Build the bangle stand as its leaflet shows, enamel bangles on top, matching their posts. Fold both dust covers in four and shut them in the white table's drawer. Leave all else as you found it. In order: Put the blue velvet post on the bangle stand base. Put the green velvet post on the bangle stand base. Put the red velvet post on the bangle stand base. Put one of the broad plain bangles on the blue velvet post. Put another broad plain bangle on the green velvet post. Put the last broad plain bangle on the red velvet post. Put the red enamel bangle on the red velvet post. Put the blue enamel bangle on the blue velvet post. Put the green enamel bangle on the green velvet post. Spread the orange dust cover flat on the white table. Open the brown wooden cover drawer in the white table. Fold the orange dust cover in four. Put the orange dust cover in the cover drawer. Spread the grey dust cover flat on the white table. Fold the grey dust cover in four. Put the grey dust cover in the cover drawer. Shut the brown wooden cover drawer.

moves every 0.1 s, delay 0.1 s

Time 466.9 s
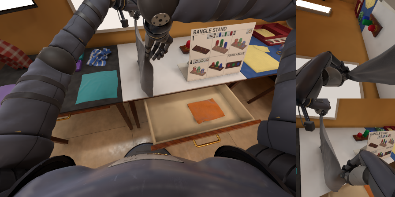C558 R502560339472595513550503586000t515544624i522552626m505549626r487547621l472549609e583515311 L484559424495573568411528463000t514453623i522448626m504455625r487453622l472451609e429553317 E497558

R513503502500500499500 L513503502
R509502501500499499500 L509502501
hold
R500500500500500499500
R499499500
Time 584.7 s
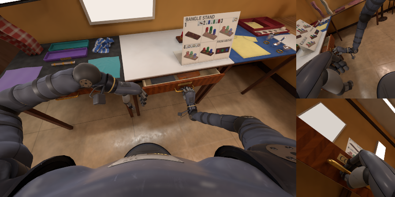C558 R567656372480527594494404527000t514543622i522549624m505547622r489549619l472553610e603605280 L488598303519596480409510460029t515475624i521431625m504431625r487431622l472429609e381571285 E497558

R498496516
R498496516
R499496517
R499496517
R498496517
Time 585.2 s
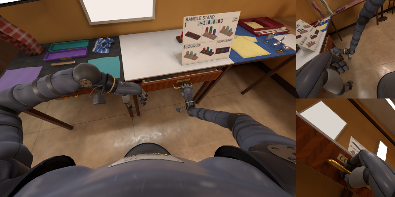C558 R566656380480527594494404527000t514543622i522549624m505547622r489549619l472553610e598606284 L488598303519596480409510460029t515475624i521431625m504431625r487431622l472429609e381571285 E497558

R499496517
R499496517
R499496516
R499496515
R500496512
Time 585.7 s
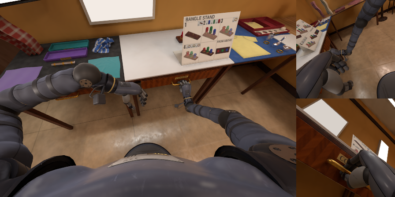C558 R564656388480527594494404527000t515543622i522549624m505547622r489549619l473553610e590608289 L488598303519596480409510460029t515475624i521431625m504431625r487431622l472429609e381571285 E497558

R500496509
R501496506
hold
hold
hold
R502496503
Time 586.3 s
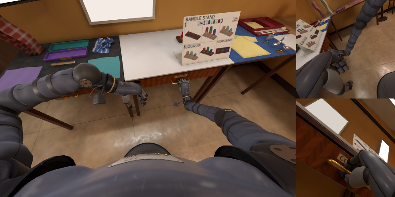C558 R563656390480527594494404527000t514543622i522549624m505547622r489549619l473553610e588608290 L488598303519596480409510460029t515475624i521431625m504431625r487431622l472429609e381571285 E497558

R501496505
R501496506
R501496506
R501496505
R501496505
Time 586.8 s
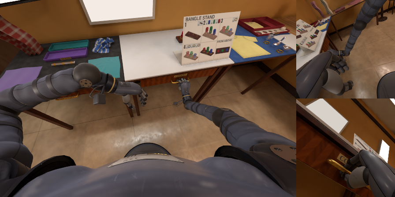C558 R563656392480527594494404527000t514543622i522549624m505547622r489549619l473553610e586608291 L488598303519596480409510460029t515475624i521431625m504431625r487431622l472429609e381571285 E497558

R501496506
R501496506
R501496506
R501496506
R501496506
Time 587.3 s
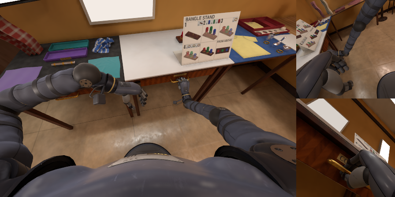C558 R562656395480527594494404527000t514543622i522549624m505547622r489549619l473553610e582609292 L488598303519596480409510460029t515475624i521431625m504431625r487431622l472429609e381571285 E497558

R501496506
R501496506
R501496506
R501496506
R501496506
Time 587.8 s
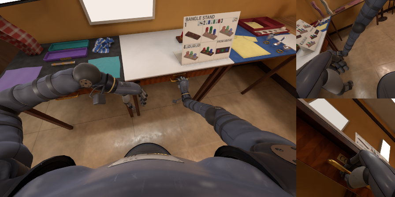C558 R562656397480527594494404527000t514543622i522549624m505547622r489549619l473553610e578609294 L488598303519596480409510460029t515475624i521431625m504431625r487431622l472429609e381571285 E497558

R501496506
R502496506
R501496507
R501496507e492500504
R502497506e487501504
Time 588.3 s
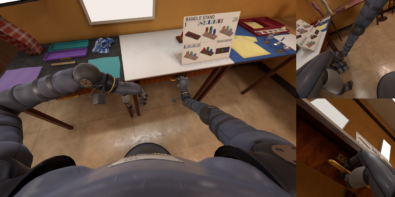C558 R561656399480527594494404527000t514543622i522549624m505547622r489549619l473553610e572610295 L488598303519596480409510460029t515475624i521431625m504431625r487431622l472429609e381571285 E497558

R502496506e473502504
R501495505t506534480e473501503
Re487500502
Re496498502
Re498498502
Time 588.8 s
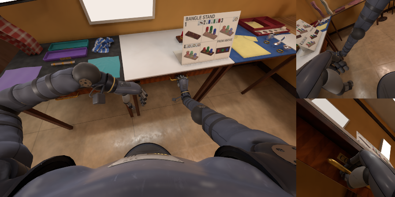C558 R561656400481527594495404527000t514543622i522549624m505547622r489549619l473552609e563611296 L488598303519596480409510460029t515475624i521431625m504431625r487431622l472429609e380571285 E497558

Re498498501
Re499498501
Re499498501
Re499498501
Re498498502
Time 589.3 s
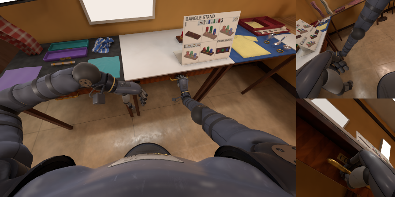C558 R561656400481527594495404527000t514543622i522549624m505547622r489549619l473552609e563611296 L488598303519596480409510460029t515475624i521431625m504431625r487431622l472429609e380571285 E497558

Re498498502
Re499498501
Re499498501
Re499498501
Re499498502
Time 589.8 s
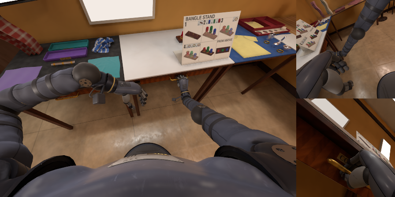C558 R561656400481527594495404527000t514543622i522549624m505547622r489549619l473552609e563611296 L488598303519596480409510460029t515475624i521431625m504431625r487431622l472429609e380571285 E497558

Re498498502
Re498498501
Re499498501
Re499498501
Re499498501
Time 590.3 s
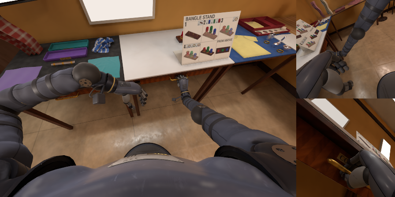C558 R561656400481527594495404527000t514543622i522549624m505547622r489549619l473552609e563611296 L488598303519596480409510460029t515475624i521431625m504431625r487431622l472429609e380571285 E497558

Re498498502
Re498498502
Re499498501
Re499498501
Re499498501
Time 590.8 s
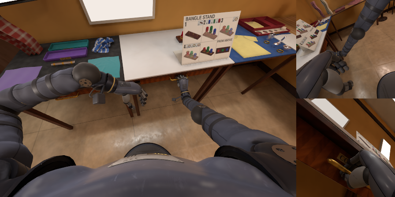C558 R561656400481527594495404527000t514543622i522549624m505547622r489549619l473552609e563611296 L488598303519596480409510460029t515475624i521431625m504431625r487431622l472429609e380571285 E497558

Re498498501
Re498498502
Re499498502
Re499498501
Re499498501
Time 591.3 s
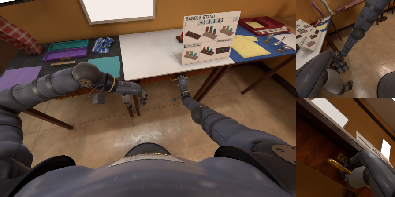C558 R561656400481527594495404527000t514543622i522549624m505547622r489549619l473552609e563611296 L488598303519596480409510460029t515475624i521431625m504431625r487431622l472429609e380571285 E497558

R500498499
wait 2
R500498500
Rt506532482i497484492m500497499r500501500l500499500
Rt503514492i499497497m499508501r499509502l498506501
Rt501488501i501516502m499520504r499520503l499518501
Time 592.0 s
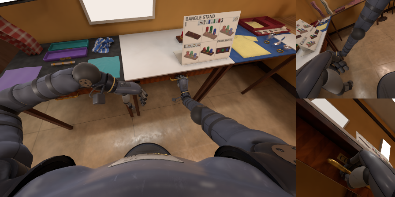C558 R561656400480527594495404526000t514544622i522549624m504549622r488551620l472553610e563611296 L488598303519596480409510460029t515475624i521431625m504431625r487431622l472429609e380571285 E497558

Rt500475502i500525502m499525504r499523502l500522500
Rt500473502m500519502
Ri501520501m500515501r500508500l501508499
Rt500494500i499516501m500511501r500503500l501503499
Rt500501500i499516501m500509501
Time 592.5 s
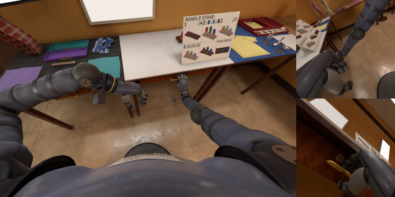C558 R562656400481527594495404526037t514517623i522567624m504571624r487574622l472575610e562611296 L488598303519596480409510460029t515475624i521431625m504431625r487431622l472429609e380571286 E497558

Rt500502501i498515502m500508502l500501500
Rt500502501i499514502
Ri499514501m501506502
Rt501501500i499514501
Ri499514501e513497502
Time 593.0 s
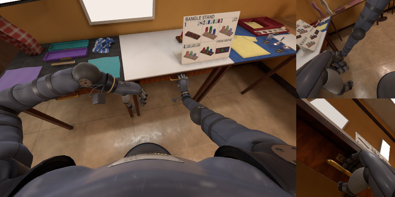C558 R562656400481526594495404526039t515519624i520572624m504575624r487574622l472577609e562612296 L488598303519596480409510460029t515475624i521431625m504431625r487431622l472429609e380571286 E497558

R499498505i499514502m500505502e533494500
R499496504i500514502e540493498
R500495503i500515502e530494498
R500496501m500505502e518496498
R499496500i501515501m499504502e513497497
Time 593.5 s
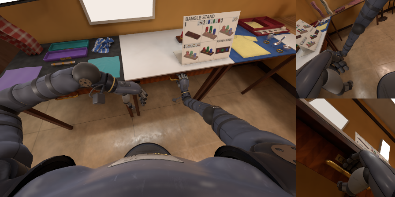C558 R562655399481527594495404526040t515519624i520574625m505575626r487574622l472577609e578609294 L488598303519596480409510460029t515475624i521431625m504431625r487431622l472429609e380571285 E497558

R499496499m499504501e512497497
R500496498e511497497
R500496497i501509500e510497497
R500496496i501505500m500504499
R501496496i501501500
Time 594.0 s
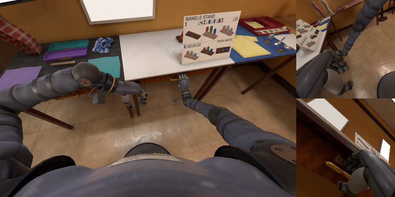C558 R562654397480528594495404527044t515519624i521585626m504572626r487574622l472577609e582608292 L488598303519596480409510460029t515475624i521431625m504431625r487431622l472429609e380571285 E497558

Ri500495500
Ri500490499m500508499
Ri499490499m500509500
Rm500510500
R501498497m500512500
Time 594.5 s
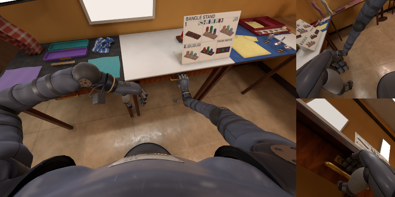C558 R562654397480528594495404528038t515519624i521575625m504570625r487574622l472577609e583608292 L488598303519596480409510460029t515475624i521431625m504431625r487431622l472429609e380571285 E497558

R501500495m499512500
R501502493m499512500
R502502489m499510501
R503503487
R503504486m500497500
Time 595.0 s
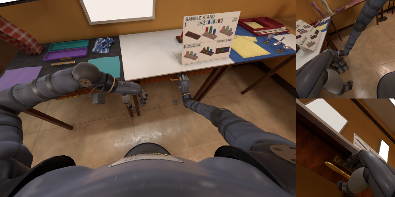C558 R564655393481527594495404527044t515519624i521574625m503583625r487574622l472577609e586609291 L488598303519596480409510460029t515475624i521431625m504431625r487431622l472429609e381571286 E497558

R503502486m501493500
R503501485m501492500
R503500486
R503500486
R504500486499500500500
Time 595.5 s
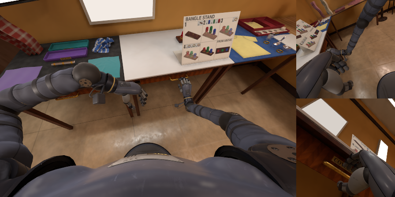C558 R565656386481527594495404527040t515519624i521574625m504574625r487574622l472577609e594609285 L488598303519596480409510460029t515475624i521431625m504431625r487431622l472429609e381571285 E497558

R504500486
R504499486
R504498487499500499500
R504498487
R504497487
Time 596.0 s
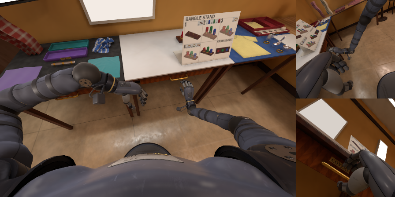C558 R567655378482530594494404529040t515519624i521574625m504574625r487574622l472577609e602607279 L488598303519596480409510460029t515475624i521431625m504431625r487431622l472429609e381571285 E497558

R504497487500499500500e512493495
R503497488499499500500
R503497491
R503499493
R501499495
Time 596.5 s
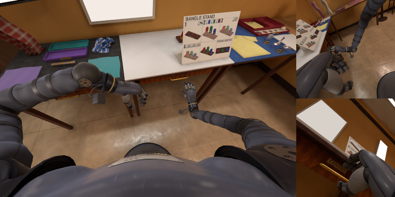C558 R569654372481530593494405530040t515519624i521574625m504574625r487574622l472577609e607604276 L488598303519596480409510460029t515475624i521431625m504431625r487431622l472429609e381571285 E497558

hold
hold
hold
R502498496499500500500t500493500i500507500m500507500r500508500l500506500 Lt500508500i500493500m500493500r500492500l500493500
R504494492497500500500t500484500i500516500m500516500r500515500l500515499 Lt500516500i500484500m500484500r500484500l500484500
R507491489496499499500t500477500i500523500m500522500r500519501l500521496 Lt500523500i500477500m500477500r501482501l500479498
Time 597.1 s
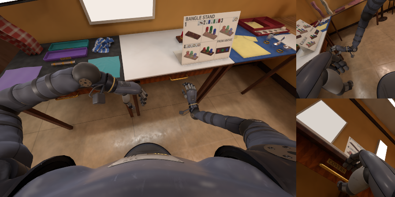C558 R570653370481532593494405531047t515516624i521578625m504578626r487579622l472580610e611602274 L488598303519596480409510460036t515479624i521428625m504427625r487427622l472425609e381571285 E497558

R508489486496499499500t500480500i500516501m500520500r500520500l500517495 Lt500525500i500475500m500477501r500477500l500479495
R508489485496499500500i500509501r500513499 Lt500518500i500483500m500483500r500482499
R508489485496499500500t500495500i500505500 Lr500488499l500492497
R509489485495499499500
R509488485495498500500
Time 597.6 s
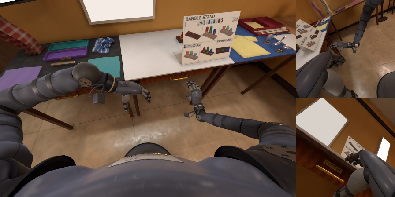C558 R574648362480540590492408539093t515492624i521601626m504601626r487601622l472600604e621592268 L488598303519596480409510460093t515507624i521399626m504400625r488399622l472399604e381571285 E497558

R509488485496498500500
R508489485496499500500
R508489485495499500500
R509489485495499499500
R509488485496499499500
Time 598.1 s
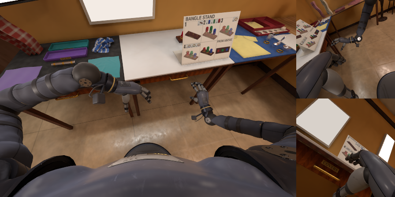C558 R580641353478549584490413548093t515492624i521601626m504601626r487602621l472600604e629581261 L488598303519596480409510460093t515507624i521399626m504399625r488398622l472400605e381571285 E497558

R508488485496499500500
R508489486495499500500
R509490486495499500500
R509489485495498500500
R508489485495498500500
